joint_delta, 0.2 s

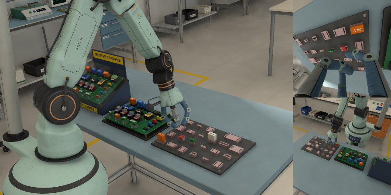R joints 15 18 128 -33 23 -28, 359 -163 62, 5 -27 -96, 72 68 -15, 20, tips 0 18 109, 16 9 142, -16 9 141. Torso joints 286. Base. Camera -528 -937 740, 62 66 -43, 69 -72 -9

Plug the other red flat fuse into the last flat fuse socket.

R473502513380509838504t500504497i501500501m498501502 B500500500
